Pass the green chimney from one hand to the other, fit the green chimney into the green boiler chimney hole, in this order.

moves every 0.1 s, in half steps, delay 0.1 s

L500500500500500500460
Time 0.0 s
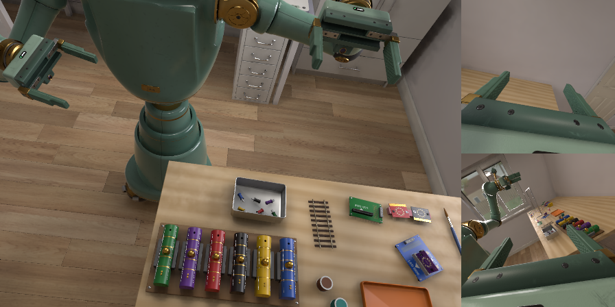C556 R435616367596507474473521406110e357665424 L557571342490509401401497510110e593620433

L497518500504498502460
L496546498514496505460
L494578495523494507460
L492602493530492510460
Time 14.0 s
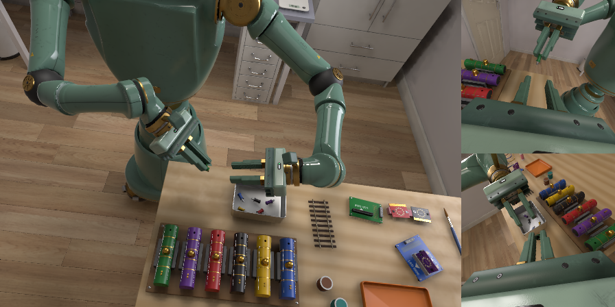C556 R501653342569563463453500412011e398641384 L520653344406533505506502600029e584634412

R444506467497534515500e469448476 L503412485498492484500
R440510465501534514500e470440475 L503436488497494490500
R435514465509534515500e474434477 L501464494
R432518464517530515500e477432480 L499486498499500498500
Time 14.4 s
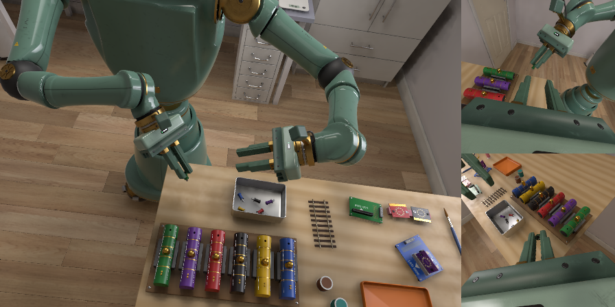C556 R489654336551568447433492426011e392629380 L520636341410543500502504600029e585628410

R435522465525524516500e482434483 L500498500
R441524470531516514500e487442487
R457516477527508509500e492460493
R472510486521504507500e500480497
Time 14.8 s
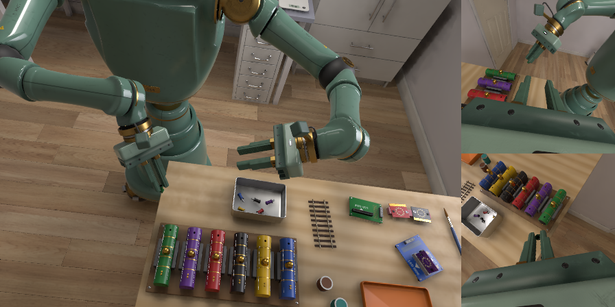C556 R477659329535582454423498436011e389618377 L521636341410543500502504600029e585628410

R486506495511502504500
R494504499507500502500
hold
hold
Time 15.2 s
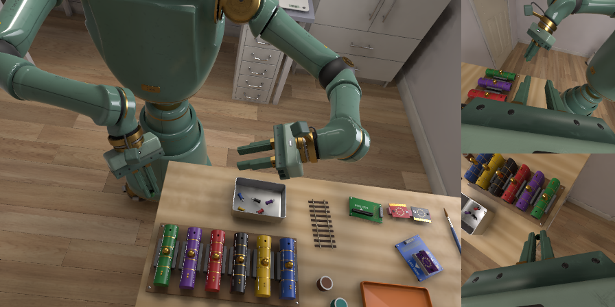C556 R474660328533586461423501437011e389617377 L521636341410543500502504600029e585628410

hold
hold
hold
R507510487
R518520471
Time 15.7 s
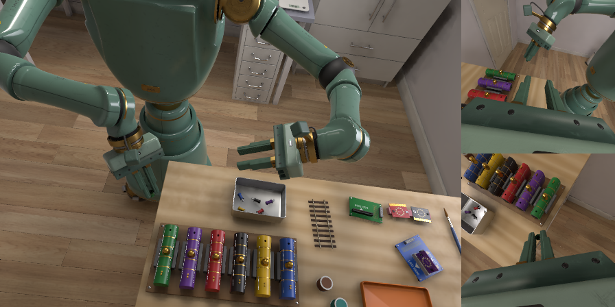C556 R475661327533586461423501437011e390618377 L520635341410543500502504600029e585628410

R528532458
R535536453
R529530460
R520520470
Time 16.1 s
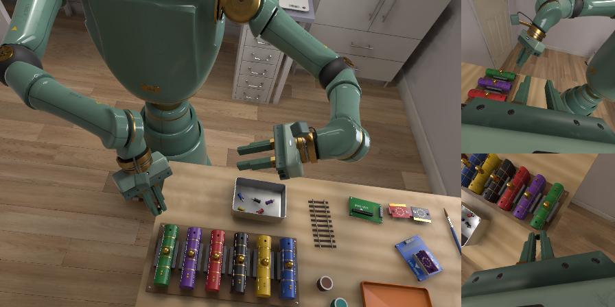C556 R481668318533586462423502436011e401621377 L521636341410543500502504600029e585628410

R511512481
R505506491
hold
hold
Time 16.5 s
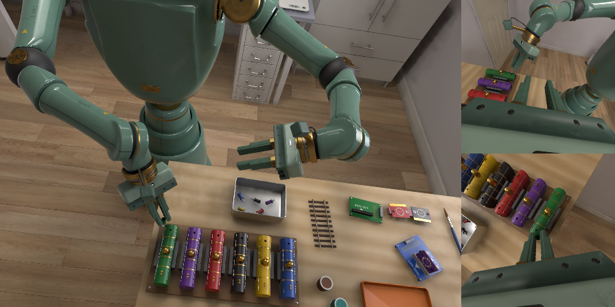C556 R482670315533586461423501437011e405621378 L520636341410543500502504600029e585628410

hold
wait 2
R511500494
R520502487
R521504488
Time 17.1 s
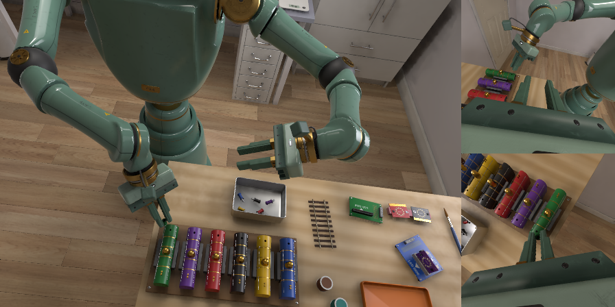C556 R484670314533586462423502437011e408621378 L520636341410543500502504600029e585628410

R514502492
R505504496
R502504499
R501508502
